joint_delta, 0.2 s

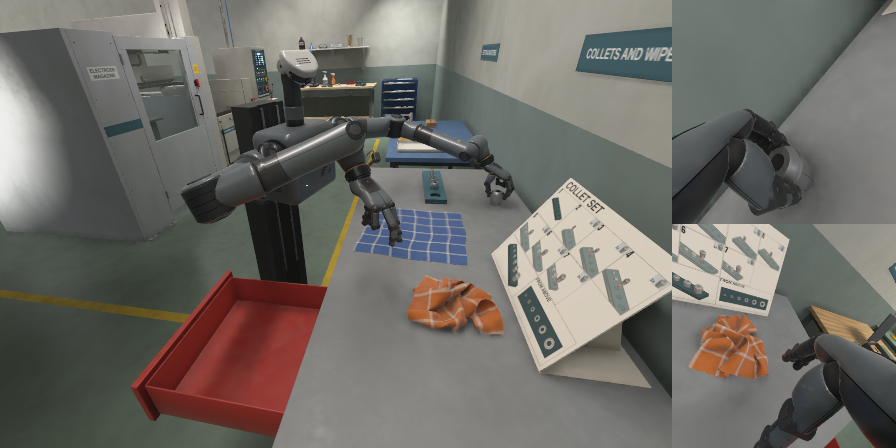R joints 43 87 -21 128 -114 96 -105, 470 -249 1039, 3 -1 -100, 88 -47 3, 96, tips 17 -13 122, 29 106 123, 6 107 125, -13 40 67. L joints 56 76 -65 78 78 -39 20, 699 460 894, 4 1 -100, -100 1 -4, 39, tips 16 -20 123, 26 -77 125, 6 -75 124, -13 -40 61. Torso joints 606. Base. Camera 726 -881 1430, -46 75 -48, 87 50 -5

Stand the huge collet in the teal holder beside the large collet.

R499501501500500499500500t500500500r500500500 L501501501501501499499485t505464487i498521495m500519494r500499497 B500500500
